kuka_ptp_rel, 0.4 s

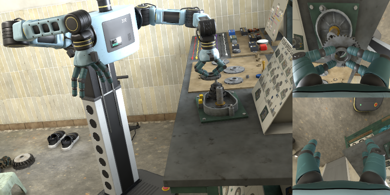R joints 7 108 2 106 -70 94 106, 389 -439 314, 0 0 -100, 0 100 0, 112, tips 19 -66 131, 19 66 131, -19 66 131, -19 -66 131. L joints 80 26 -82 81 -99 93 -90, 528 103 162, -1 0 -100, -80 -60 1, 22, tips 19 19 107, 19 -19 108, -19 -18 108, -19 19 108. Torso joints 778. Base. Camera 1254 -1115 677, -63 68 -37, 76 62 -16

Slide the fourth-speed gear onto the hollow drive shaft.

R: PTP_REL {A1 0.46, A2 -0.08, A3 -0.27, A4 0.23, A5 -0.05, A6 0.11, A7 0.14}
L: PTP_REL {A1 -2.29, A2 -3.91, A3 -1.50, A4 -8.56, A5 -1.66, A6 -3.98, A7 -4.31}
L: GRIP(7.2)
